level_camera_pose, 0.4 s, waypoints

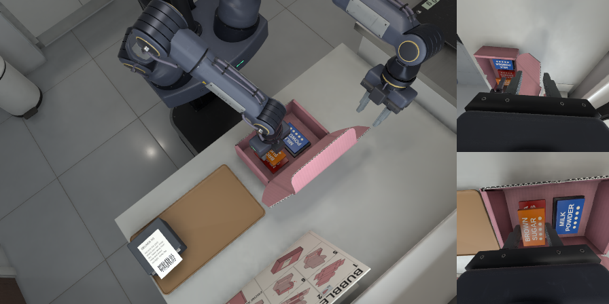R -12 978 381, -1 100 0, 78 1 63, 49. L 243 833 407, -24 95 -20, 61 0 -79, 44. Base. Camera 1051, -13 92 36, 99 14 0
R497745345499600500578501563049 L561708352476595480561500421044 B500500500

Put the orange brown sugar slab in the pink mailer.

R497754346499600500578501562045
